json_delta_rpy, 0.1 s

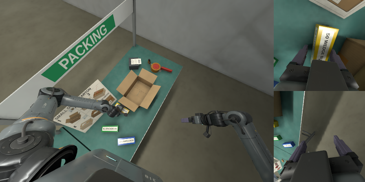R 393 -326 1004, -10 29 -95, 33 -89 -31, 94. L 293 216 835, 25 -5 -97, 95 -16 26, 76. Base. Head 22 69. Camera 212 21 1729, 33 14 -93, 38 -93 0

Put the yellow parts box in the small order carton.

{"left": {"position": {"x": -0.3, "y": -0.1, "z": 0.2}, "grip": 0.46}}
